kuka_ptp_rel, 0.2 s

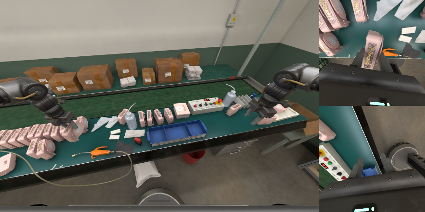R joints 107 59 -121 81 -75 11 20, 514 -538 242, 0 0 -100, -100 -4 0, 50. L joints 99 63 -116 88 -72 5 114, 486 529 197, 0 0 -100, -2 -100 0, 41. Torso joints 796. Base. Head 0 46. Camera 131 0 744, 70 0 -72, 0 -100 0

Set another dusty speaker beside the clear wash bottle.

R: PTP_REL {A1 -0.05, A2 -0.01, A3 -0.02, A4 -0.13, A5 0.05, A6 0.05, A7 -0.10}
L: PTP_REL {A1 -0.69, A2 1.05, A3 0.46, A4 -4.81, A5 -0.39, A6 0.81, A7 1.43}
L: GRIP(35.3)
